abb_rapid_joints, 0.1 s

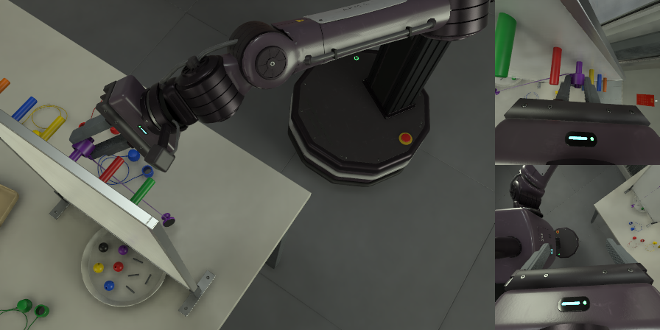R joints 164 22 -125 78 78 98 35, 311 -6 706, -3 43 -90, 100 2 -2, 110. L joints 123 28 -135 43 -21 28 -174, 842 311 520, 84 -23 -50, 32 -52 79, 25. Torso joints 727. Camera 756 674 1168, -15 -35 -93, -92 40 0
T_ROB_R: MoveAbsJ [164.3,22.2,-125.1,77.7,78.0,98.1,34.8], vmax, fine, tool0;
T_ROB_R: g_MoveTo 110.0;
T_ROB_L: MoveAbsJ [122.7,28.0,-135.1,42.9,-21.3,28.2,-173.6], vmax, fine, tool0;
T_ROB_L: g_MoveTo 24.8;
Set_torso [727.0];

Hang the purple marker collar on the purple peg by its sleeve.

T_ROB_R: MoveAbsJ [164.4,22.3,-125.1,77.7,78.0,98.1,34.8], vmax, fine, tool0;
T_ROB_L: MoveAbsJ [121.2,26.9,-135.2,39.9,-20.5,29.4,-173.6], vmax, fine, tool0;
T_ROB_L: g_MoveTo 0.3;
